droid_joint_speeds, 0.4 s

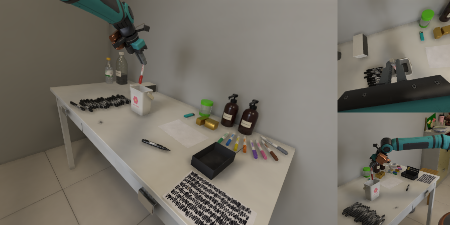R joints 7 11 83 -23 55 -133, 871 -172 283, 46 -38 -80, -70 -71 -7, 13. Camera 22 -279 387, 91 -6 -40, -1 -99 11

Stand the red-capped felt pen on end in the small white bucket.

[0.01, 0.02, 0.23, -0.11, -0.21, 0.13, 1.00]
